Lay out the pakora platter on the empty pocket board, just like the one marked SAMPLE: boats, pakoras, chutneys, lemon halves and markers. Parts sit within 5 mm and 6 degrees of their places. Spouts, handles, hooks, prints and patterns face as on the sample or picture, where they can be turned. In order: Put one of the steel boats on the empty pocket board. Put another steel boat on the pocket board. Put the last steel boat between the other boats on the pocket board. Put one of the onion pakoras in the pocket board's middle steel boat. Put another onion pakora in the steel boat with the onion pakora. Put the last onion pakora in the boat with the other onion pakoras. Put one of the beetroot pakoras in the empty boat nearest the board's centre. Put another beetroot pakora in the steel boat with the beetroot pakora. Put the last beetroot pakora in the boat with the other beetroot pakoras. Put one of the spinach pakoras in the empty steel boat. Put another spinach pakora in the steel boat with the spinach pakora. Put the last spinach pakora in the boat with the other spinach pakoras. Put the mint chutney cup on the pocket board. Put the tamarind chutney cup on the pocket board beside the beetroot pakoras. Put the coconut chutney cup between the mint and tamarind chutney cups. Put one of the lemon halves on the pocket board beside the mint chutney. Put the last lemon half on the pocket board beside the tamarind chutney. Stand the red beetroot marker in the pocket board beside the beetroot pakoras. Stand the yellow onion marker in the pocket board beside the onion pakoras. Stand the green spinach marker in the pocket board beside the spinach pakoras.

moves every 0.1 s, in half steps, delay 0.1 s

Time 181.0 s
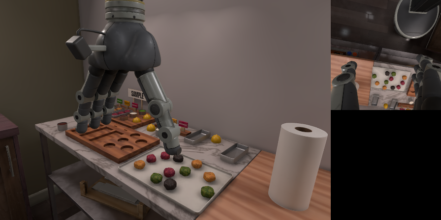C517 R486538336500600500417500555152t500408676i530590678m500590678r470590678e405414324

hold
B504500497
B515500488
B529499476
R503502502 B542499465
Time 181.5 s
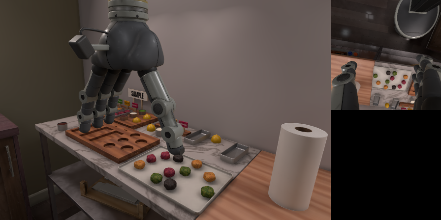C517 R489538336500600500418500557152t500408676i530590678m500590678r470590678e406414325

B551498458
B557498453
B559497452
B558497453
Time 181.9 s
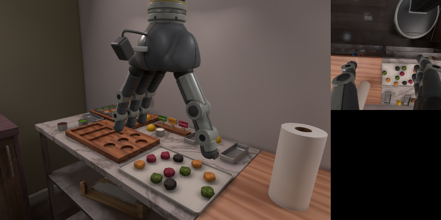C517 R504538336500600500426500568152t500408676i530590678m500590678r470590678e420414335

B552498459
B542499467
B530499475
B516499486
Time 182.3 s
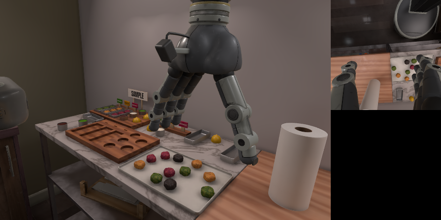C517 R520538335500600500436500577152t500408676i530590678m500590678r470590678e438414345

R498500499
R497498501
hold
hold
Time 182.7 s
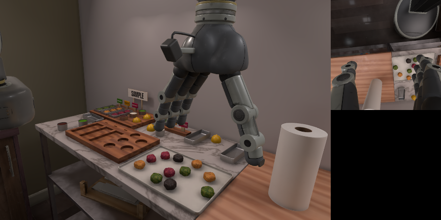C517 R520538335500600500436500577152t500408676i530590678m500590678r470590678e439414346

hold
hold
B500500500
hold
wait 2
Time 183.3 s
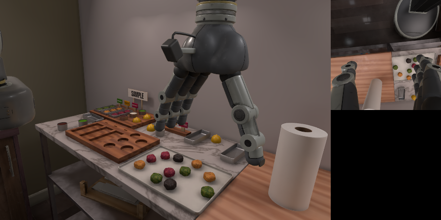C517 R520538335500600500436500577152t500408676i530590678m500590678r470590678e439414346

hold
R499476502
R498448506
R493422514
R486412527
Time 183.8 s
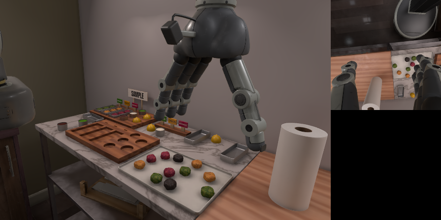C517 R520530336500600500436500577152t500408676i530590678m500590678r470590678e436412347

R475420550
R464440574
R458466589
R456488595
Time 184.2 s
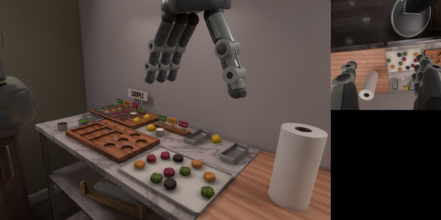C517 R514515348501600500436501577152t500408676i530590678m500590678r470590678e424407355

R453500596
R453500598
R453500598
R453500598
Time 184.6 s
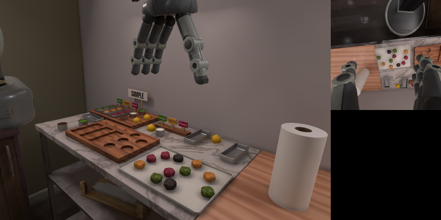C517 R503514370500600499436501577152t500408676i530590678m500590678r470590678e414404362

R453500596
R453500598
R453500598
R453500596
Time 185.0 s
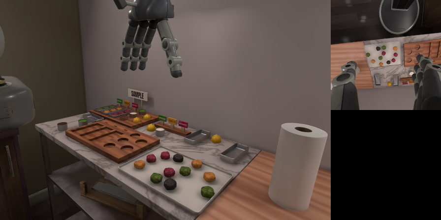C517 R491514394500600499436501577152t500408676i530590678m500590678r470590678e406403366

R453500596
R453502598
R453504596
R456508588
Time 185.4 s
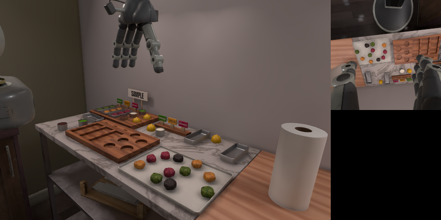C517 R482515413500600499436501577152t500408676i530590678m500590678r470590678e404403368

R467514565
R481518540
R491512518
R499504504
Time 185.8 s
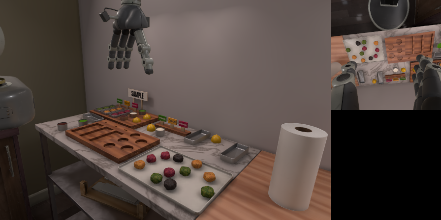C517 R476518426500600499436501577152t500408676i530590678m500590678r470590678e408403370

R500500500
hold
hold
R501508498e501508498
R500524500e501524498
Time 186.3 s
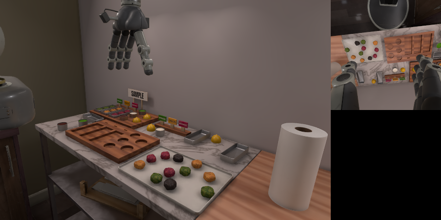C517 R476518426500600500436500577152t500408676i530590678m500590678r470590678e408404370

R500538500e503538499
R500548500e504542500
R501550498e506542500
R500546500e504540501
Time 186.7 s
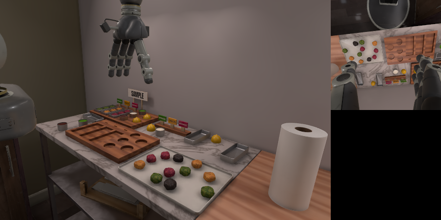C517 R476527425500600500436500577152t500408676i530590678m500590678r470590678e409413369

R500538500e499540502
R499536502e498540499
R500538500e498540499
R501534498e496540500
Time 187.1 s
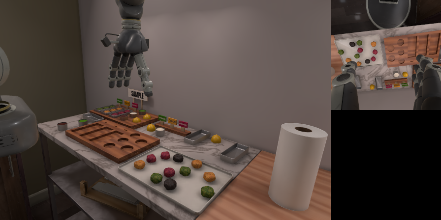C517 R476535426500600500436500577152t500408676i530590678m500590678r470590678e409419370

R500522500e491534501
hold
hold
hold
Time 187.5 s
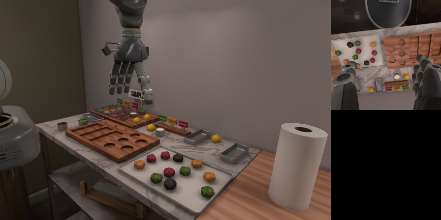C517 R476540426500600500436500577152t500408676i530590678m500590678r470590678e408426370

hold
hold
hold
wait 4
R507502503500508500500t500506500i500494500m500494500r500494500
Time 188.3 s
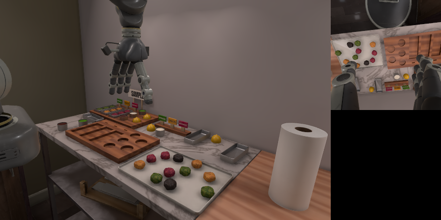C517 R476540426500600500436500577152t500408676i530590678m500590678r470590678e408426370

R512506507500518500500t500512500i500488500m500488500r500488500
R519510511500526500500t500511500i500489500m500489500r500489500
R525510514500532500500t500509499i500490499m500490499r500490499
R526510516500536500500t500507499i500489499m500489499r500489499
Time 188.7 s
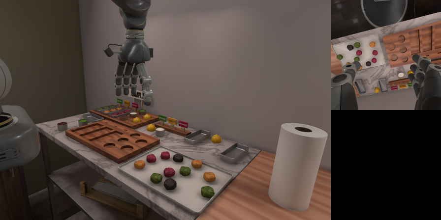C517 R480542428500600500452500588134t500420676i530577678m500577678r470577678e414427370

R527512514500538500500t500507500i500489500m500489500r500489500
R527512514500538500500t500507500i500488500m500488500r500488500
R526512516501536498500t500507500i500487500m500487500r500487500
R526510516501536498500t500508499i500488500m500488500r500488500
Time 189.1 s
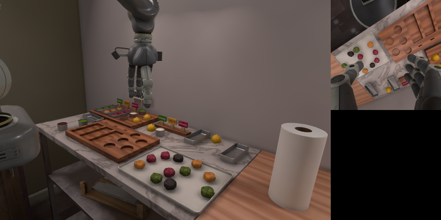C517 R485544431499600499476500597114t500427676i530564678m500564678r470564678e421428371

R527510514500536500500t500508499i500488500m500488500r500488500
R527510514500536500500t500509499i500488500m500488500r500488500
R526512516501536498500t500510500i500488500m500488500r500488500
R526512516501536498500t500511500i500495500m500495500r500495500
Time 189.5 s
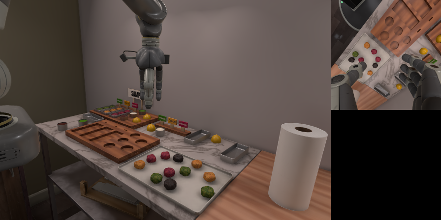C517 R491547434500600499504501600090t500436676i530549678m500549678r470549678e428431373

R527510514502536501500t500512500i500496500m500496500r500496500
R527510514502536501500t500511500
R526510516501536498500t500506500i500499500m500499500r500499500
R524512515501536498500t500506500i500495500m500495500r500495500
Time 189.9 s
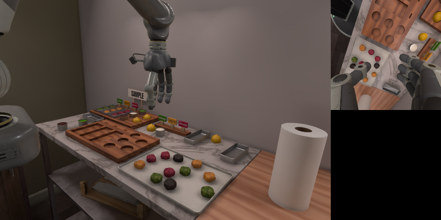C517 R497549438500600500535500594072t500449676i530544678m500544678r470544678e435434377

R526512516500536500500t500503500i500499500m500499500r500499500e527516508
R527510514500536500500t500501500
R527510514500536500500t500510499i500496499m500496499r500496499
R526510516501536498500t500503500i500501500m500501500r500501500
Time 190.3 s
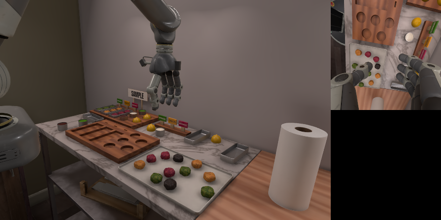C517 R503552441499600500557501582068t500452676i530542678m500542678r470542678e440437379

R526512516501536498500t500505500i500498500m500498500r500498500
R527512514500536500500t500499500i500502500m500502500r500502500
R527510514500536500500
R526512516500536500500i500502500m500502500r500502500
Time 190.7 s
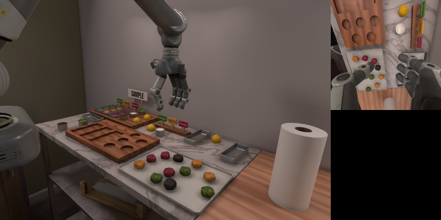C517 R509554445499600500580501560063t500456676i530542678m500542678r470542678e446441384

R526512516501536498500
R527512514501536498500
R527510514501536498500
R527510514500536500500
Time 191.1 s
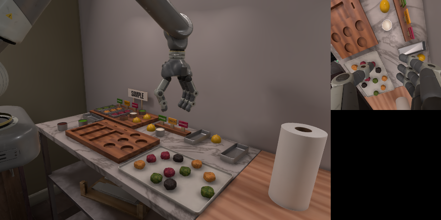C517 R515557448500600500593500535064t500455675i530543678m500543678r470543678e450445388

R526510516500536500500
R527512514501536498500
R524512515501536498500
R527510514500536500500
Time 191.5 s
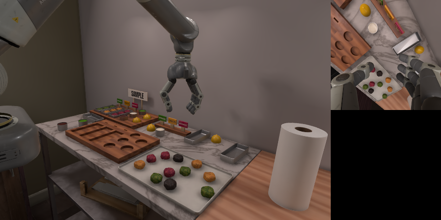C517 R520559451500600499599500512064t500455675i530543678m500543678r470543678e452448392

R526510516500536500500
R526512516501538498500
R524512515501536498500
R527510514500536500500
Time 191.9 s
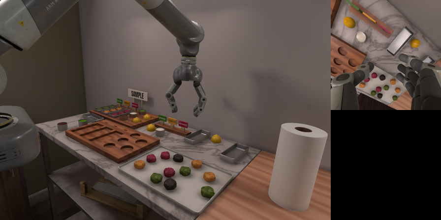C517 R526562455500600499598500483064t500455675i530543678m500543678r470543678e456453397

R529512515502536501500
R528512517503536499500
R527512514501536498500
R524520515500536500500
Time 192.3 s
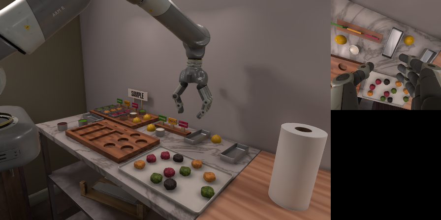C517 R533565459500600500588500453064t500455675i530543678m500543678r470543678e460459402

R525532514500536500500
R523560513500530500500e525540518
R517580511501524498500e528544517
R511576506501514498500
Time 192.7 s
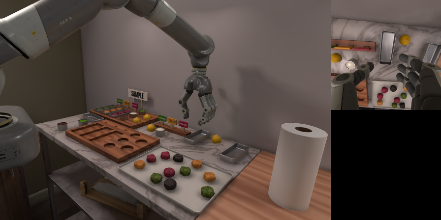C517 R538577461499600500575500433064t500455675i530543678m500543678r470543678e465469407

R504554501
R500526500
hold
hold
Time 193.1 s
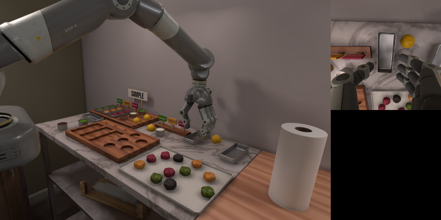C517 R538584462500600500573500432064t500455675i530543678m500543678r470543678e467472408

hold
hold
R496520499500502500500
R494538498
R496544499500502500500
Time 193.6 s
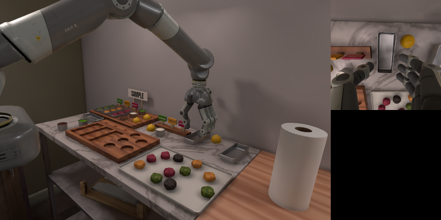C517 R538586462500600500573500432064t500455675i530543678m500543678r470543678e467472408

R500536500
R500522500
Rt500504501i500496500m500496500r500496500
R501520498t500511501i500488500m500488500r500488500
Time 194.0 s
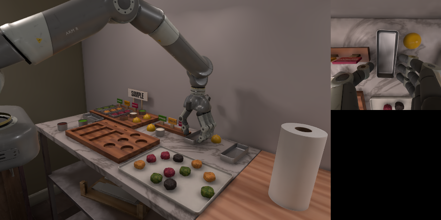C517 R537592461500600502573501431064t500456675i530543678m500543678r470543678e469475409

Rt500511501
R501520496t500511501i500495500m500495500r500495500
Rt500507499i500499499m500499499r500499499
Rt500513497i500496499m500496499r500496499
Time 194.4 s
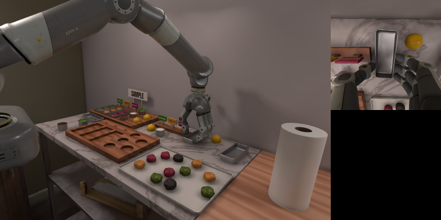C517 R537591462499600503573503432051t500460676i530534678m500534678r470534678e469475408

Rt500509498i500498499m500498499r500498499
Rt500508499i500497500m500497500r500498500
Rt500505500i500499500m500499500r500499500
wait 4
R505518493t500503500r500499500
Rt500501500i500499500m500499500r500499500
Rt500499500i500502500m500502500r500502500
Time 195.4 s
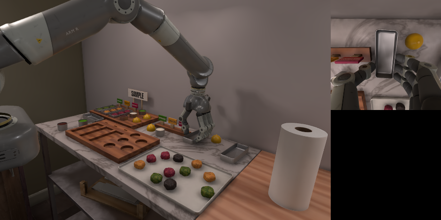C517 R537592462499600503573503431051t500460675i530534678m500534678r470534678e469475408

R504520495i500497500m500497500r500497500
R501522496t500499501i500496500m500496500r500496500
hold
Rt500504501i500499500m500499500r500499500
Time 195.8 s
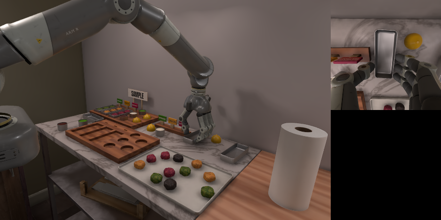C517 R537592462499600503573503431052t500457675i530533678m500532678r470532678e469475408

Rt500515498i500494498m500495498r500495498
Rt500525495i500489497m500489497r500490497
Rt500527493i500488497m500488497r500488497
R502502501500500500500t500527493i500487497m500487497r500487497
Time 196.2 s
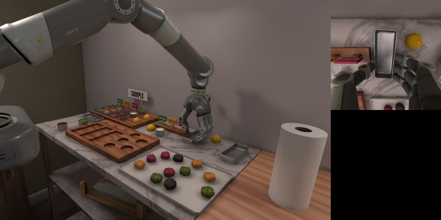C517 R537592462499600503573503431048t500459675i530531677m500531677r470531677e469475408

Rt500526494i500488497m500488497r500488497
Ri500489498m500489498r500489498
Rt500520495i500489498m500489498r500489498
R500500500500500500500
